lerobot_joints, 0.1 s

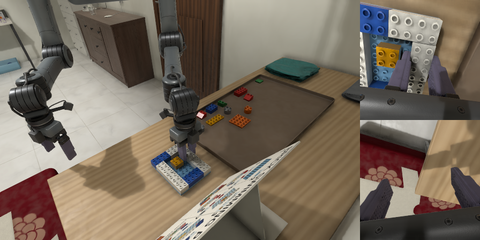R joints 9 -2 -6 87 -10 -97 46, 483 -180 78, 0 0 -100, 50 87 -1, 94. L joints 16 -1 -2 72 16 -87 20, 520 246 30, 0 0 -100, -56 83 0, 30. Torso joints 522. Base. Camera 1018 210 560, -79 3 -61, 10 99 -7
{"right_j1.pos": 9.4, "right_j2.pos": -2.1, "right_j3.pos": -5.8, "right_j4.pos": 87.1, "right_j5.pos": -10.4, "right_j6.pos": -97.1, "right_j7.pos": 46.4, "right_grip.pos": 100, "left_j1.pos": 15.7, "left_j2.pos": -1.3, "left_j3.pos": -1.8, "left_j4.pos": 71.5, "left_j5.pos": 15.8, "left_j6.pos": -87.0, "left_j7.pos": 20.4, "left_grip.pos": 32, "t1.pos": 521.9, "forward.pos": 0.0, "left.pos": 0.0, "turn_left.pos": 0.0}

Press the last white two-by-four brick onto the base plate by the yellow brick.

{"right_j1.pos": 9.2, "right_j2.pos": -2.0, "right_j3.pos": -5.7, "right_j4.pos": 87.4, "right_j5.pos": -10.4, "right_j6.pos": -97.2, "right_j7.pos": 46.3, "right_grip.pos": 100, "left_j1.pos": 14.8, "left_j2.pos": -1.5, "left_j3.pos": -1.5, "left_j4.pos": 70.6, "left_j5.pos": 15.6, "left_j6.pos": -85.2, "left_j7.pos": 20.3, "left_grip.pos": 22, "t1.pos": 521.4, "forward.pos": 0.1, "left.pos": 0.0, "turn_left.pos": 0.0}
